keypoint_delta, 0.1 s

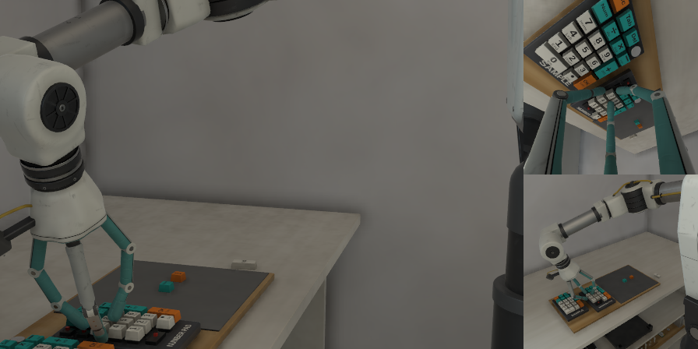R -183 353 898, 11 92 38, -27 -34 90, 25, tips 0 -19 199, 16 10 199, -16 10 199. Base. Camera 399, 0 20 98, 100 -1 0

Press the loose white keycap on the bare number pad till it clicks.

R500488502499498501502502494t500502500i499499500m502499500 B500500500
